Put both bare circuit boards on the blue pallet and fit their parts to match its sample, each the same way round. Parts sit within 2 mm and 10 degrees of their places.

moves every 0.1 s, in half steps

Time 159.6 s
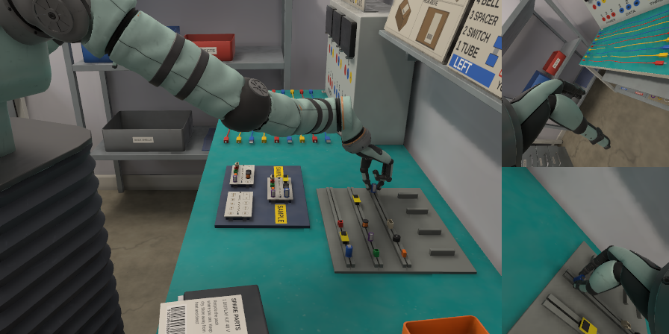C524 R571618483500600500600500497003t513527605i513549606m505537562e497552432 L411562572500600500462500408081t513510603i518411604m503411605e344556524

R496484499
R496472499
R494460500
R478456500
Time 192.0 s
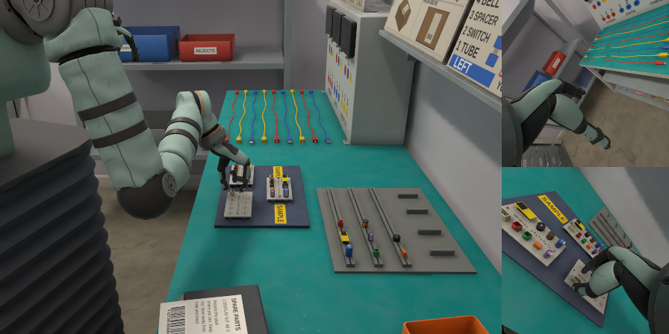C524 R489615479489599497599510493013t513523605i512559606m505537562e458580409 L411562572500600500462500408081t513510603i518411604m503411605e344556525

R522460483499500497500i500497500e510494495
R546470468500498496500i500498500
R571484454501498496500
R587492445501498496500e558462443
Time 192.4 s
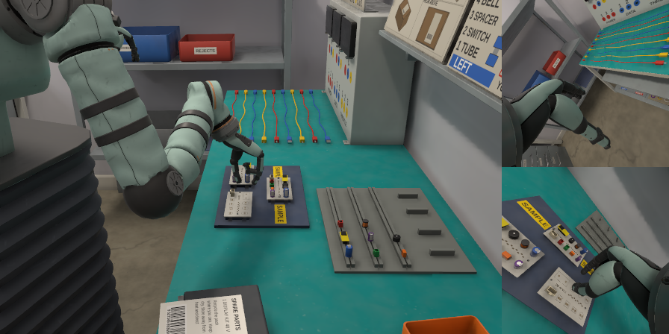C524 R500608473491600498599508494011t513523605i513556605m505537562e463577404 L411562572500600500462500408081t513510603i518411604m503411605e344556524

R594494438502498494500e560452437
R594496438502498494500e553448439
R594496438502498494500e546446447
R594496438503498493500e539448453
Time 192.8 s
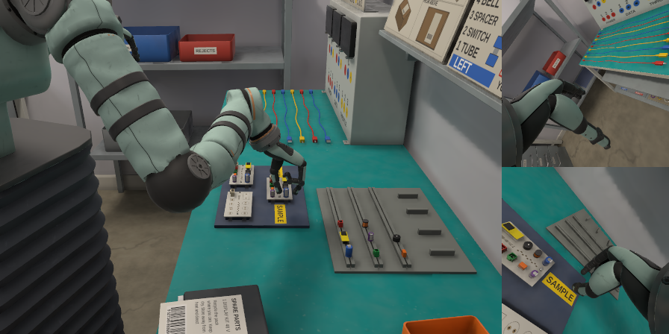C524 R522608460495600499600505496011t513523605i513556605m505537562e475566390 L411561572500600500462500408081t513510603i518411604m503411605e344556524

R589496442501498492500e531454463
R578496448e525462473
R566502457501500496500e518470481
R550510465502500494500e511480489
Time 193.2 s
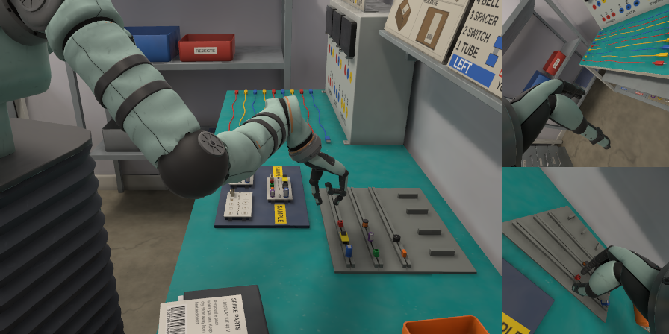C524 R540609449498600500600502497011t513523605i513556605m505537562e481557384 L411562572500600500462500408081t513510603i518411604m503411605e344556525

R532512478
R512514490
R501510496
R498502499
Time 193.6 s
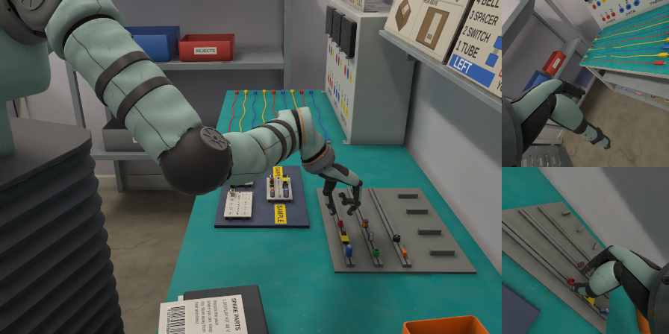C524 R545612446500600500600500497011t513523605i513556605m505537562e482556383 L411562572500600500462500408081t513510603i518411604m503411605e344556524

hold
hold
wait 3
R498504499500498500500
R496514499
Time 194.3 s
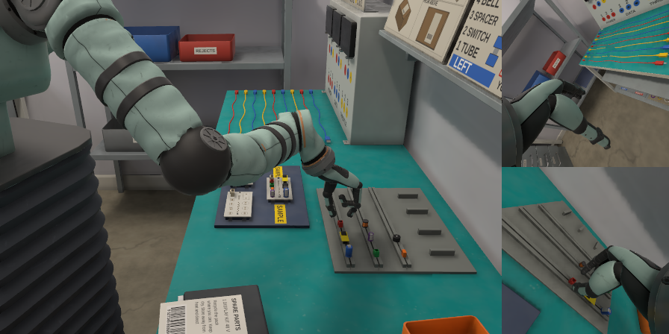C524 R545614446500600500600500497011t513523605i513556605m505537562e482556383 L411562572500600500462500408081t513510603i518411604m503411605e344556524

R496518500
R497520501
R498516499
R498510499
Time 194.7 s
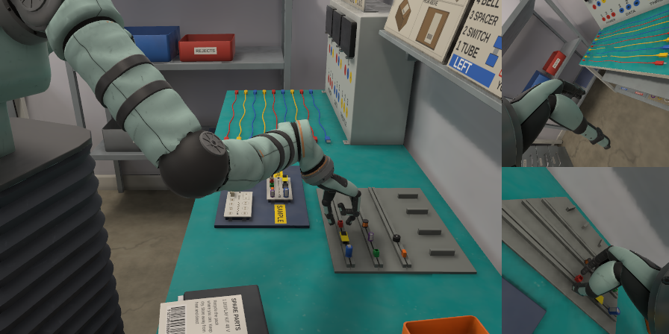C524 R545618446500600500600500497011t513523605i513556605m505537562e481558385 L411562572500600500462500408081t513510603i518411604m503411605e344556524

hold
R498498499
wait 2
Rt500503500i500497500
R496496499t500506500i500495500
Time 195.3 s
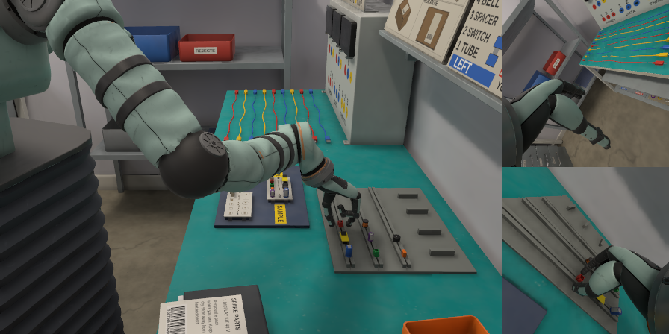C524 R545619446500600500600500497010t513523605i513556605m505537562e481558385 L411562572500600500462500408081t513510603i518411604m503411605e344556524

Ri500494500
Rt500505500i501494500
Rt500505500i501494500
Rt500505500i501494500
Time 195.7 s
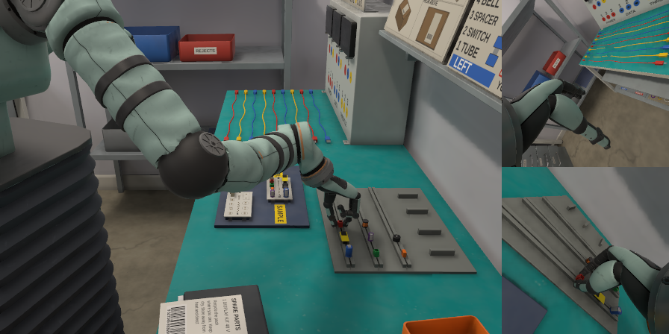C524 R545619446500600500600500497002t513529605i513550606m505537562e481558385 L411562572500600500462500408081t513510603i518411604m503411605e344556524

Rt500503499i500497499
Rt500504498i500496498m500500498
R498496499m500500497
R498488499
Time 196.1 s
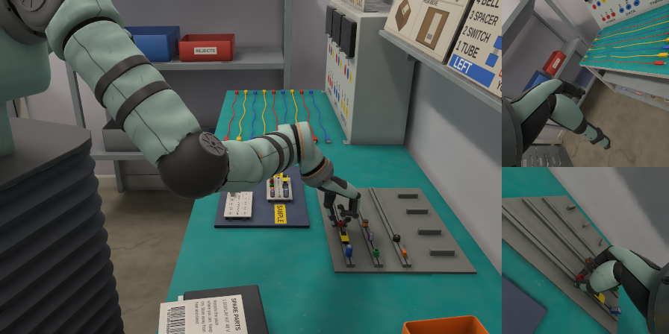C524 R545619446500600500600500497001t513529605i513549606m505537561e481558385 L411562572500600500462500408081t513510603i518411604m503411605e344556524

R498478499m500500498
R496466500
R490456503
R474458512
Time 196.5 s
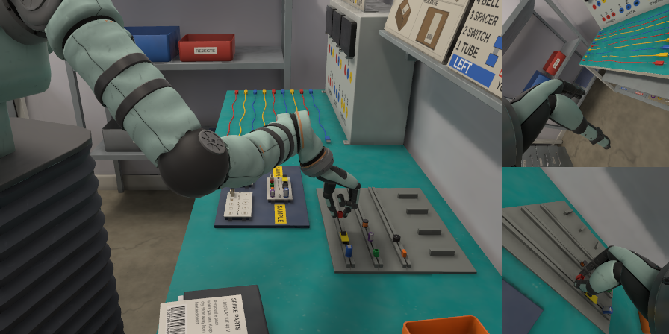C524 R544612446500600500600500497001t512529604i513549605m505537559e481556383 L411562572500600500462500408081t513510603i518411604m503411605e344556524

R453466523
R429478535e483520504
R411490543e476530512
R403494546e468540522
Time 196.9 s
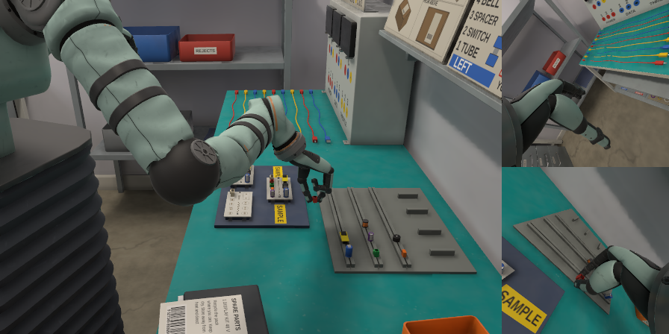C524 R529608453500600500600500497001t512529604i513549605m505537559e477561384 L411562572500600500462500408081t513510603i518411604m503411605e344556525

R402496550e461546530
R400498550e456550537
R400498548e452548542
R408498546e449544543
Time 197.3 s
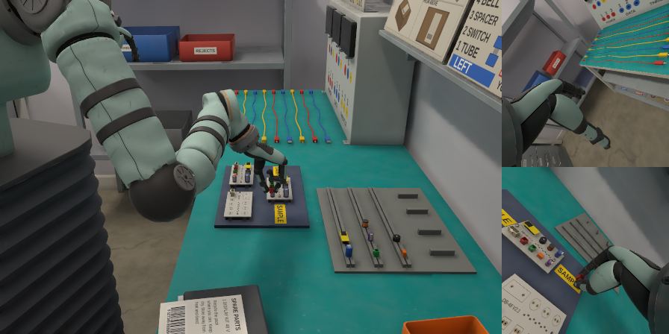C524 R507608464500600500600500497001t512529604i513549605m505537559e467571391 L411562572500600500462500408081t513510603i518411604m503411605e344556525

R415498544e451538543
R426504536e458530537
R440510528e466522528
R459520517
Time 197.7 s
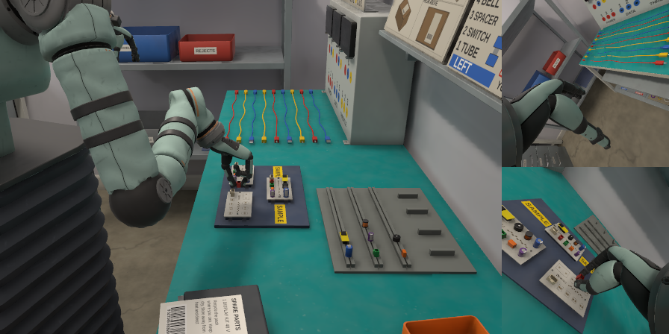C524 R491609472500600500600500497001t512529604i513549605m505537559e457578399 L411562572500600500462500408081t513510603i518411604m503411605e344556524

R479526509
R490522503t501503499m500500499
R496516499
R499508497
